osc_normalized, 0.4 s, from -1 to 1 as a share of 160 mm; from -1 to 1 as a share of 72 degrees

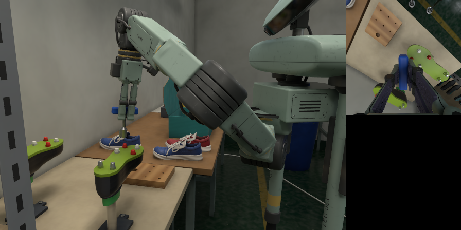R 611 -75 270, 12 -2 -99, -29 96 -5, 16. Camera 568 680 420, -12 -97 -21, -99 12 0

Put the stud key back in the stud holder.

[-0.046, -0.370, -0.139, -0.094, -0.100, 0.177, 1.00]
